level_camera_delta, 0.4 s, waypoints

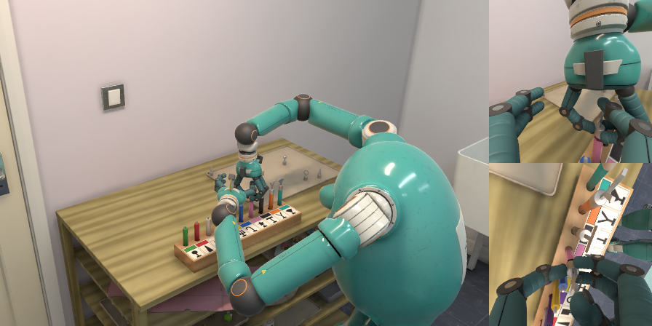R 43 861 1458, 9 99 -4, 87 -10 -48, 6, tips 0 -12 128, 12 12 129, -12 11 130. L -3 799 1462, 16 5 99, 98 7 -16, 80, tips 0 49 145, 12 -48 147, -12 -48 147. Base. Camera 977, 1 45 89, 100 -3 0

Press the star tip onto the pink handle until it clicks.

R501501500499500503494t500504498i500496498m500497499 L498502530500500500501t500500500i500500500m500500500 B500500500
